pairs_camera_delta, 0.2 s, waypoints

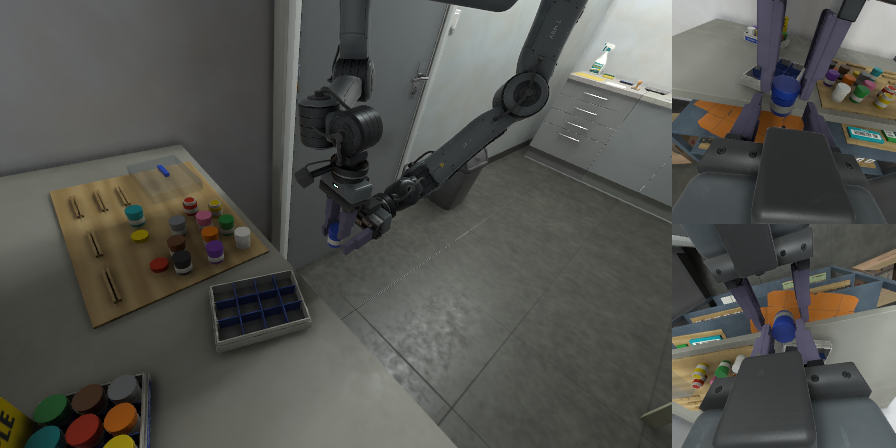R 4 5 642, -14 77 63, 62 56 -55, 33. L 3 30 674, -76 49 -43, -65 -55 52, 60. Base. Camera 527, 14 -76 -63

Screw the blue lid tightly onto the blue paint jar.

R: position x=+9 y=-5 z=+8 rotation rx=+1.4 ry=-6.7 rz=-5.9 grip=-10 | L: position x=+0 y=+0 z=+0 rotation rx=+0.1 ry=+0.0 rz=-0.1 | base forward=+0 left=+0 turn_left=+0.0
